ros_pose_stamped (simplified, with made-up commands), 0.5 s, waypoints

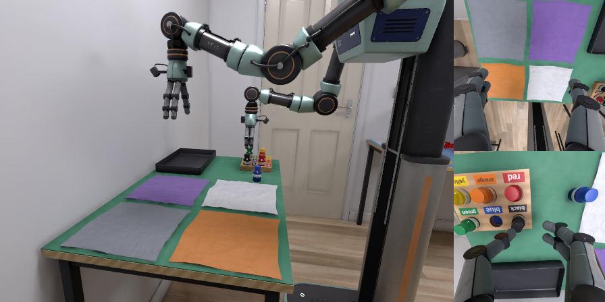R 425 -297 132, 0 0 -100, 0 100 0, 43, tips 0 -31 145, 12 29 146, -12 29 146. L 613 125 315, 0 0 -100, 0 -100 0, 126, tips 0 75 145, 12 -74 147, -12 -74 147. Base. Camera 341 850 386, 16 -96 -24, -98 -17 2
right_pose: {position: {x: 0.4253, y: -0.2972, z: 0.1316}, orientation: {x: 0.002, y: 1.000, z: 0.001, w: 0.001}}
right_gripper: {position: 0.0430}
right_thumb: {thumb_x: 0.0000, thumb_y: -0.0307, thumb_z: 0.1452}
right_index: {index_x: 0.0115, index_y: 0.0294, index_z: 0.1464}
right_middle: {middle_x: -0.0115, middle_y: 0.0294, middle_z: 0.1460}
left_pose: {position: {x: 0.6131, y: 0.1250, z: 0.3145}, orientation: {x: -1.000, y: -0.001, z: 0.001, w: 0.001}}
left_gripper: {position: 0.1261}
left_thumb: {thumb_x: 0.0000, thumb_y: 0.0751, thumb_z: 0.1454}
left_index: {index_x: 0.0115, index_y: -0.0741, index_z: 0.1465}
left_middle: {middle_x: -0.0115, middle_y: -0.0741, middle_z: 0.1465}
base: {forward: 0.0000, left: 0.0000, turn_left: 0.000}

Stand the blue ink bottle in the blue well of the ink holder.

right_pose: {position: {x: 0.3963, y: -0.2207, z: 0.1325}, orientation: {x: 0.002, y: 1.000, z: 0.001, w: 0.000}}
right_gripper: {position: 0.0432}
right_thumb: {thumb_x: 0.0000, thumb_y: -0.0302, thumb_z: 0.1451}
right_index: {index_x: 0.0115, index_y: 0.0295, index_z: 0.1464}
right_middle: {middle_x: -0.0115, middle_y: 0.0303, middle_z: 0.1460}
left_pose: {position: {x: 0.6130, y: 0.1260, z: 0.3146}, orientation: {x: -1.000, y: -0.001, z: 0.001, w: 0.001}}
